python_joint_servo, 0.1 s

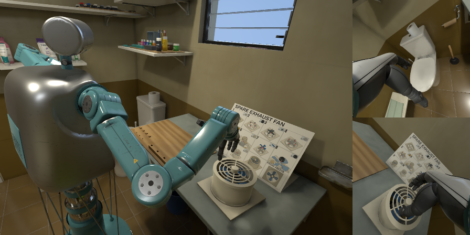R joints -16 60 47 108 72 -79 0, 389 -538 207, 3 6 -100, 100 -5 3, 66, tips 15 6 124, 24 87 126, 6 87 126. L joints 27 109 -46 135 43 -49 86, 365 446 157, 0 0 -100, -91 -42 0, 96, tips 15 12 123, 21 -106 124, 4 -106 125. Torso joints 328. Base. Camera -194 -767 627, 69 59 -42, 66 -75 4
right.servo_j([-0.275, 1.055, 0.821, 1.892, 1.257, -1.374, 0.003])
right.gripper.move(0.066)
right.move_thumb(0.015, 0.006, 0.124)
right.move_index(0.024, 0.087, 0.126)
right.move_middle(0.006, 0.087, 0.126)
left.servo_j([0.476, 1.907, -0.798, 2.358, 0.752, -0.860, 1.503])
left.gripper.move(0.096)
left.move_thumb(0.015, 0.012, 0.123)
left.move_index(0.021, -0.106, 0.124)
left.move_middle(0.004, -0.106, 0.125)
torso.move(0.328)
base.move(0.000, 0.000, 0.000)

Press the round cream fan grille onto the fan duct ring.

right.servo_j([-0.296, 1.028, 0.895, 2.011, 1.264, -1.460, 0.076])
right.gripper.move(0.070)
right.move_thumb(0.015, 0.003, 0.124)
right.move_index(0.023, 0.089, 0.126)
right.move_middle(0.006, 0.089, 0.125)
left.servo_j([0.476, 1.906, -0.797, 2.358, 0.753, -0.862, 1.502])
